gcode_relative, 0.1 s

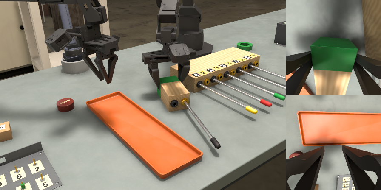R 392 -27 121, 10 6 -99, 98 15 10, 34. L 368 181 34, 8 -4 -100, 25 97 -2, 60. Camera 1040 -243 425, -79 39 -47, 47 88 -5

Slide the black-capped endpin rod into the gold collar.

T2 G91 G1 X-0.1 Y0.3 Z-0.1 A0.1 B0.0 C1.0 S49.6
